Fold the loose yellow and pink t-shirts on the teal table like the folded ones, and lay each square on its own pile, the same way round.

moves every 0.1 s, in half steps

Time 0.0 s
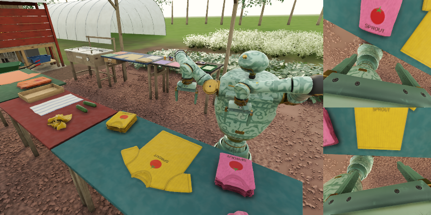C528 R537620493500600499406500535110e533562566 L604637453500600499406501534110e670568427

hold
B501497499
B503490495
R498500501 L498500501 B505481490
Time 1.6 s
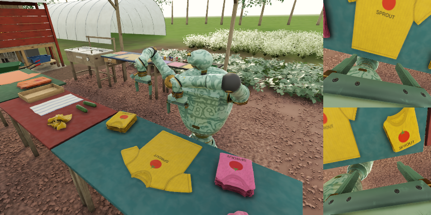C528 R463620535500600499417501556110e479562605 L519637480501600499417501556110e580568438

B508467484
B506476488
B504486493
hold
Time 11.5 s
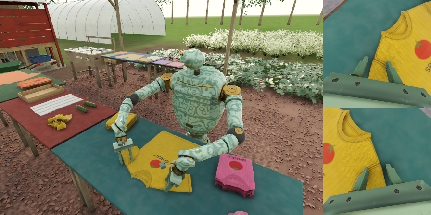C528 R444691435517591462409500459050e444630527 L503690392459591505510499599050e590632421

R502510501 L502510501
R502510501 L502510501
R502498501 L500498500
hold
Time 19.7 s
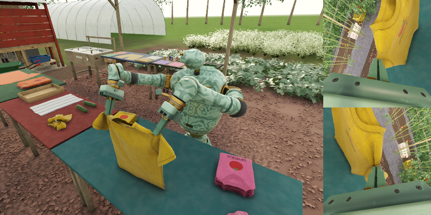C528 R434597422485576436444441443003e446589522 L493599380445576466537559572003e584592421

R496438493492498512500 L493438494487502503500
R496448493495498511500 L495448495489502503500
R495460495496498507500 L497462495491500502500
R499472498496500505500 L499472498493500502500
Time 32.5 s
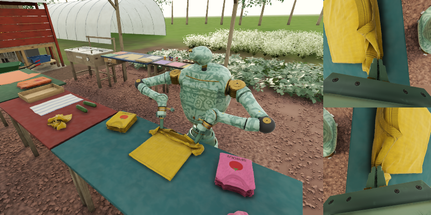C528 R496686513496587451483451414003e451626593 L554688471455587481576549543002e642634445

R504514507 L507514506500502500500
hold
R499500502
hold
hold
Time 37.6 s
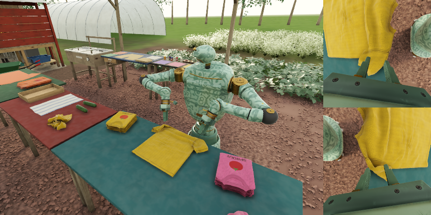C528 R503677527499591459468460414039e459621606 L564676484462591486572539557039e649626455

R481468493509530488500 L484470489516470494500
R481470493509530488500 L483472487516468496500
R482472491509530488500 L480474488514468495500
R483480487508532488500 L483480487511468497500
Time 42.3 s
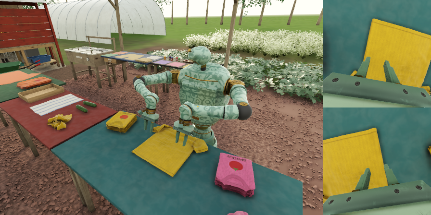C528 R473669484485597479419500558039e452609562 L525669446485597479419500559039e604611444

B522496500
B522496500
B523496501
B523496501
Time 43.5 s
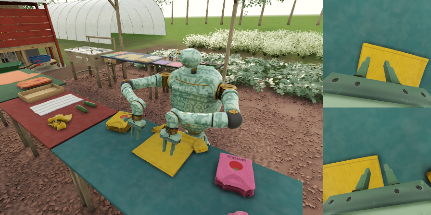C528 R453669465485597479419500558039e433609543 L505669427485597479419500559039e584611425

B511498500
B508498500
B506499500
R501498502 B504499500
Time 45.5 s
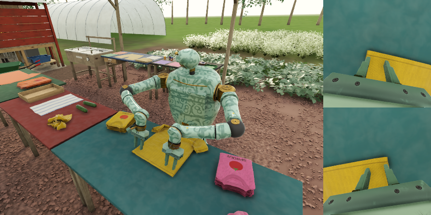C528 R459685458485597479419500558039e433617532 L509688419485597479419500559039e588621421

R502528501 L500528500
R500520500 L499518502
R499510502 L501510502
hold
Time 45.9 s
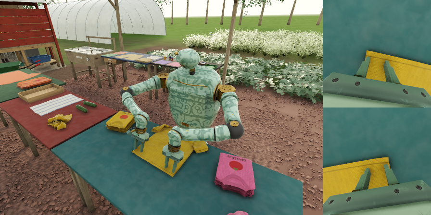C528 R459688458485597479419500558039e434620532 L509692419485597479419500559039e588624422

L500498500
hold
hold
R500502500 L500502500
R500506500 L500506500
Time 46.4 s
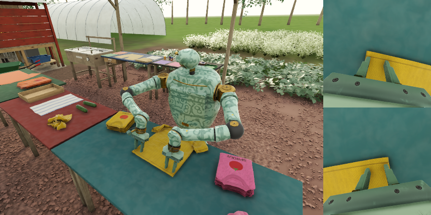C528 R459689458485597479419500558039e433620532 L509692418485597479419500559039e588624422

R502508501 L499508502
R502508501500502500500 L499506502499498502500
R500506500 L501506502
R500506500 L502508501
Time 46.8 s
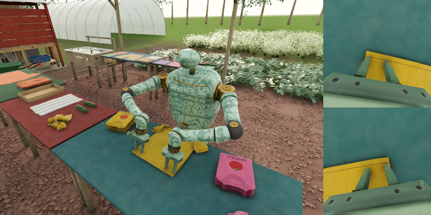C528 R459691458485597479419500559039e434621532 L509694419485597479418500558039e588625422

R502508501 L500508500
R501508502 L500506500
R500498500 L500498500
R500496500
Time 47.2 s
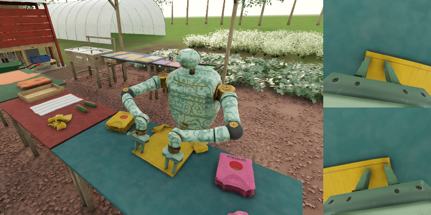C528 R459691458485597479419500559039e434622532 L509694419485597479419500558039e587626422

L500500500
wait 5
R499500502
R499502502 L501502502
R502504501
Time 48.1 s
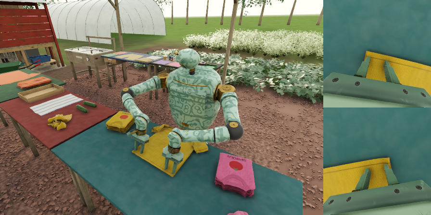C528 R459692458485597479419500559039e434622532 L509694419485596479419500558039e587626422

L500502500
R500502500 L500502500
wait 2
R500502500 L500502500
R499502498 L499502498
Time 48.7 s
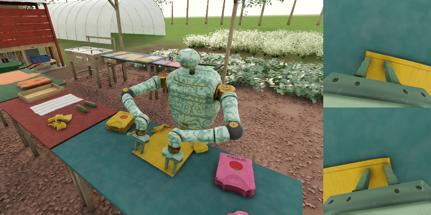C528 R459692458485597479419500559039e434622532 L509694419485596479419500558039e587626422

R495502495 L495502495
R492502490 L492502490
R490502485 L491502487
R486502482 L488502484
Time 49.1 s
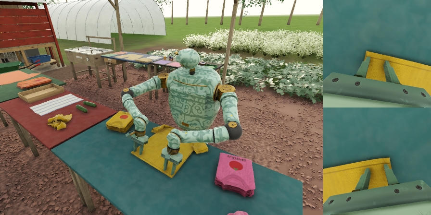C528 R457692456485597479419500559039e435622531 L507694417485597479419500558039e586626423

R483502479 L487502480
R482502476 L485502479
R482502474 L483502477
R481502472 L482502476
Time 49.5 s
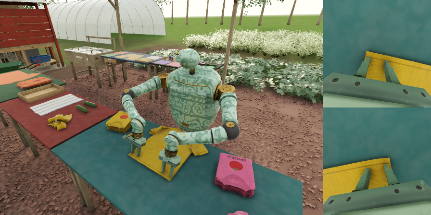C528 R453692451485597479419500559039e436623528 L504694412485597479418500558039e583626423

R479502471 L480502474
R479502471 L480502474
R480502474 L482502474
R480502474 L483502477
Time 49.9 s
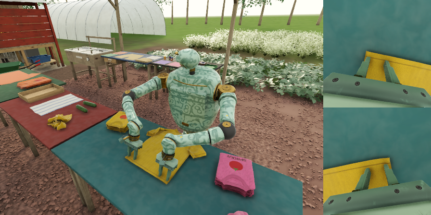C528 R449692445485597479419500559039e438624525 L500694407485597479419500558039e579627425

R482502476 L485502479
R485502479 L486502482
R488502482 L488502484
R490502485 L489502487
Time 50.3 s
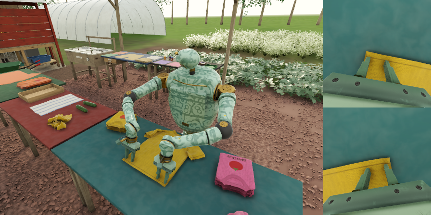C528 R446692441485597479419500559039e441624522 L497695403485597479419500558039e576627426

R491502487 L492502490
R494502492 L496502493
hold
hold
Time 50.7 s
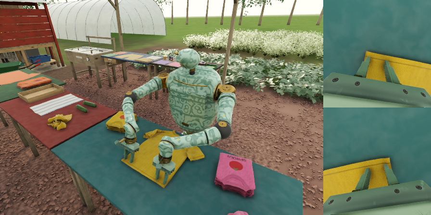C528 R445692439485597479419500559039e442625521 L496695402485597479419500558039e574627426

R500490500
R501474502
R506456508
R514444516502500501496
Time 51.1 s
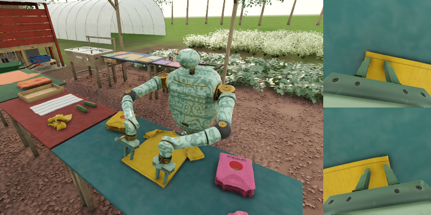C528 R446685441485597479419500559039e440622522 L496695402485597479419500558039e574627426

R526444534505498504500
R542452553511494505489
R551462564515492504500
R556472567519492505494
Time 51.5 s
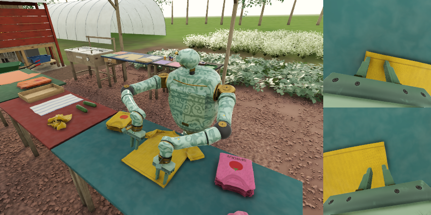C528 R455676452482597486417493555022e437614525 L496695402485597479419500558039e575627426

R556478569521490506500
R557482572523488506493
R559488574526488505500
R559494572526490505495
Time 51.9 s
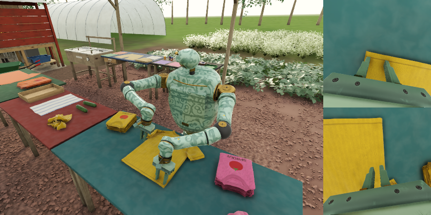C528 R468673467478598500413480546010e437607525 L496695402485597479419500558039e574627426

R559500572526490503500
R559508574526488503497
R557516573527488501500
R556524569527488501495
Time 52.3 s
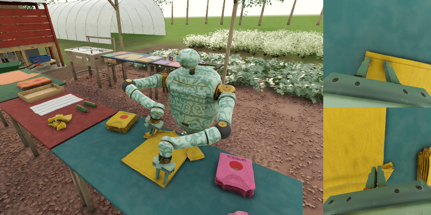C528 R480675483475596516410471533000e441602521 L496695402485597479419500558039e574627426

R550528561525490501500
R542528553521490499500
R530522541515492498500
R521516529511496499500
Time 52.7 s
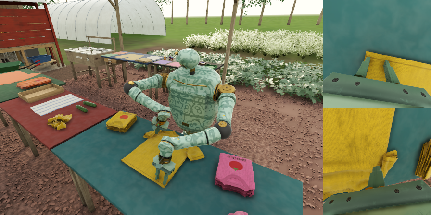C528 R488681493474593527408467523000e445604515 L496694402485597479419500558039e574627426

R513508514
hold
hold
hold
R499502502
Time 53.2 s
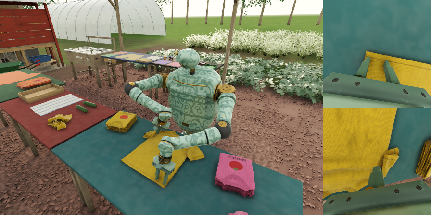C528 R489681494474592528408467523000e446604514 L496695402485597479419500558039e575627426

R499506504502500501500
R498508508
R498508508
R498508508502500501500 L500502500
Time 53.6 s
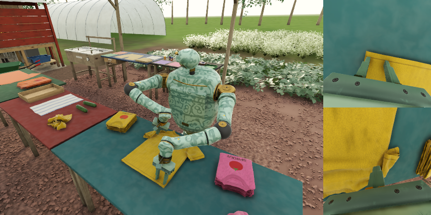C528 R488683495474592529408467522000e446605514 L496695402485597479419500558039e575627426

R498510506
R498510506
R498508506
R498508506501500502500
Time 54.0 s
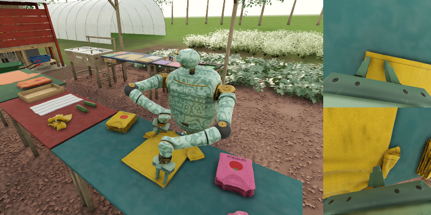C528 R488685497473591530409466522000e445607514 L496695402485597479419500558040e574627426

R499510504e500514500
R499510502
R499510502
R499510502
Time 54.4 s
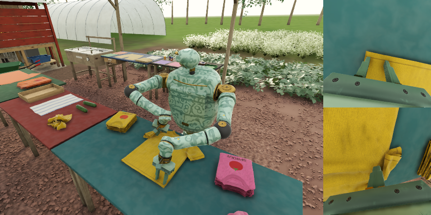C528 R487688497472591531409465522000e446609514 L496695402485597479419500558040e574627426

R499512502
R499512502
R500510500
R500510500
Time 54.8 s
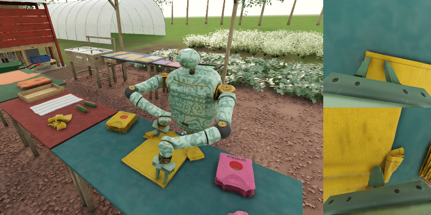C528 R487690497472591531409465522000e446611514 L496695402485597479419500558039e574627426

R500510500
R502510501
R502512501
R500512500
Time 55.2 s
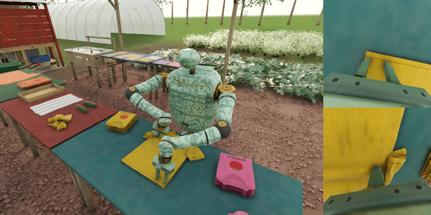C528 R487692497472591531409465522000e446613514 L496694402485597479419500558039e574627426

R500500500 L500500500
hold
hold
hold
hold
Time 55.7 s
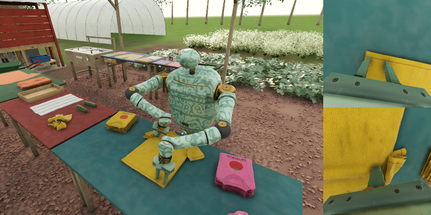C528 R487692497472591531409465522000e446613514 L496694402485597479419500558039e574627426

hold
R498496506
R495494509502498501500
R490492514503498503500
R487492519503500505500
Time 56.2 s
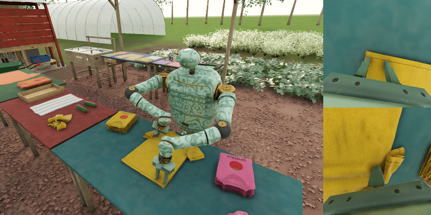C528 R486691499471590532409464521000e445611515 L496694402485597479419500558039e574627426

R483494524503500505500
R481496526505500504500
R480498528507500504500
R479496530507500504500
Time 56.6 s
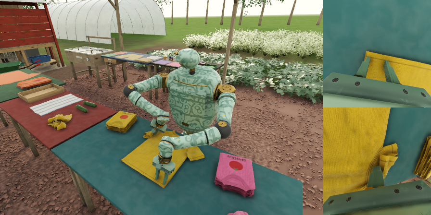C528 R482690504469588535410460519000e443610517 L496694402485597479419500558039e574627426

R482492528505500504500
R484488529506500502500
R484486529506502502500
R484486529506502502500e484494521
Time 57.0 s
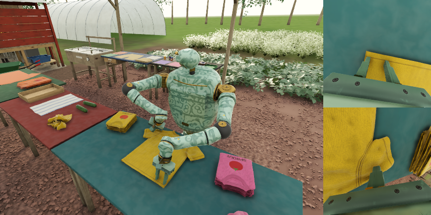C528 R478688511467586538411458518000e440607520 L496694402485597479419500558039e574627426

R484492529
R486498529
R486500529501500498500
R484500529
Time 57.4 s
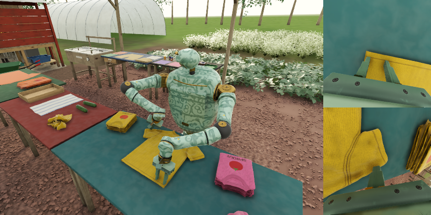C528 R475687517468586540411458518000e436607526 L496694402485597479419500558039e574627426

R484502529499500498500
R484502529
R484502529499500498500
R484500529497500497500
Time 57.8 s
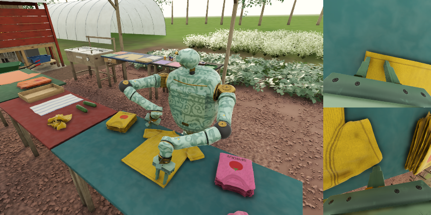C528 R471688523469587539410460518000e432607533 L496694402485597479419500558039e574627426

R482498526495500496500
R482496526495498495500
R483494524494498492500
R484490522492496492510
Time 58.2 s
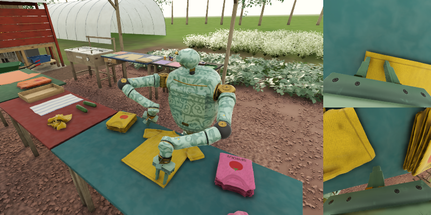C528 R467687529473590535408465519000e427607545 L496694402485597479419500558039e574627426

R488482513487494488506
R491476504483492485500
R491472494483492485507
R493472486485492488514
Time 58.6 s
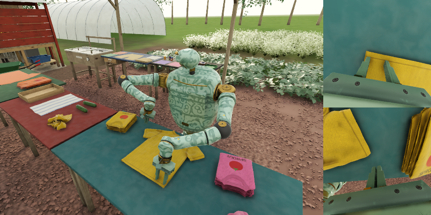C528 R465682530481595523404477517010e424606562 L496694402485597479419500558039e574627426

R495472482487492488500
R493474479488492491507
R494474478488492491500
R496476476490494491505
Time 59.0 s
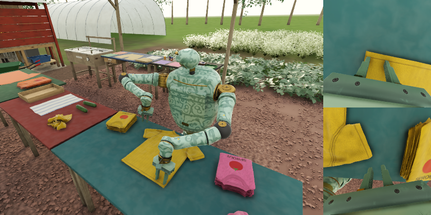C528 R463677525488598512402486513023e424605571 L496694402485597479419500558039e574627426

R498478479492494492500
R497480481491496494500
R497486487493496496500
R500490492
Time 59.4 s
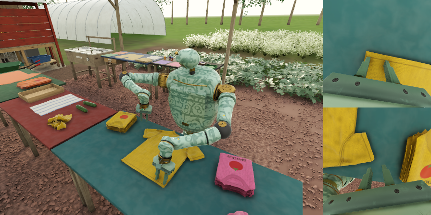C528 R463673521492600506401492510028e424604575 L496694402485597479419500558039e574627426

R501494496498500499500
R501498498498500499503
hold
hold
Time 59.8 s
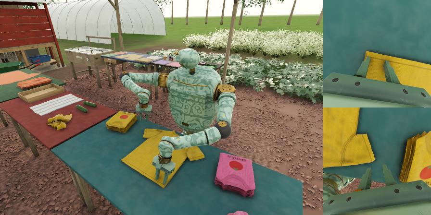C528 R463672520493600505401492509031e424604575 L496694402485597479419500558039e574627426

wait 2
L500490500
L500480500
L502466501
L501456502
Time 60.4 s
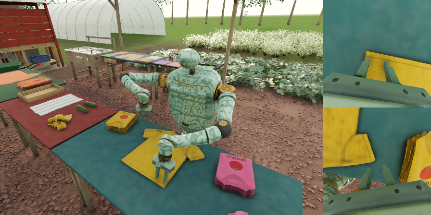C528 R463672520493600505401492509031e424604575 L496691402485597479418500558039e575625426

L496450507
L488448513498500501500
L476456527495500503500
L468468535493500504500
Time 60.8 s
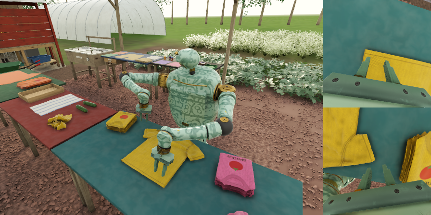C528 R463672520493600505401492509031e424604575 L494680405484596477418500558039e574620425

L465480536493500504500
L468486533495500505500
L476494527497500503500
L485498519498500501500
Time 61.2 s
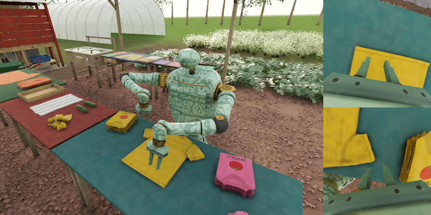C528 R463672520493600505401492509031e424604575 L487677411481594473418500558039e569619427

L493498511498500501500
hold
hold
hold
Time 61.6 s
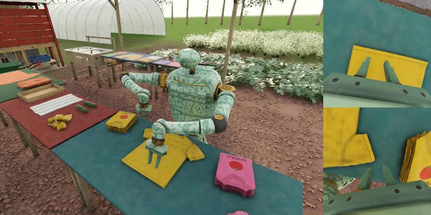C528 R463672520493600505401492509031e424604575 L486677413480594472418500558039e569619427

L500500500
R501500498 B500500498
R502500492500498500500 B500500495
R505498489500496500500 B500500492
R506498485500494500500 B500500489
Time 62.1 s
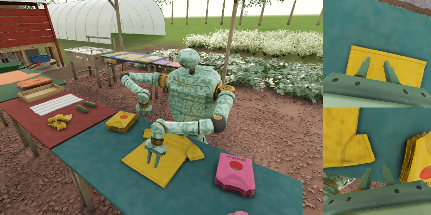C528 R463672520493600505401492509031e425604575 L484677414480594472419500559039e567619427

R507500481500494500500 B500500486
R508500477500494500500 B500500483
R509500474500494500500 B500500481
R510500472500492500500 B500500480
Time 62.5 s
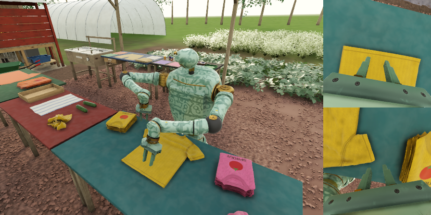C528 R463672520493600506401492509031e425603575 L477677418478594473422500563039e561619427

R510500472500490500500 B500500479
R510498470498492499500 B500500478
R510498470498492499500 B500500478
R510498472500492500500 B500500478
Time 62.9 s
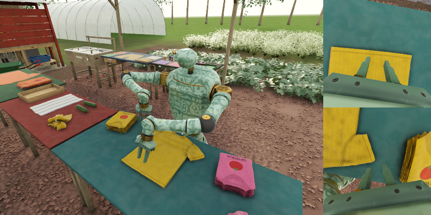C528 R463672520493600505401493509031e427603576 L468677424477594475427500568039e553619428

R509500474500492500500 B500500479
R509500475500492500500 B500500481
R508498477500492500500 B500500483
R508498479498494499500 B500500485
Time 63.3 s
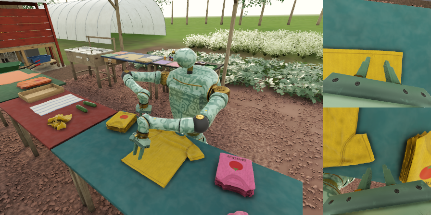C528 R462672521493600506401492509031e429602577 L461677430475594476431500572039e545619428

R506500485498496499500 B500500488
R505500489 B499500491
R504498493500498500500 B499500495
hold
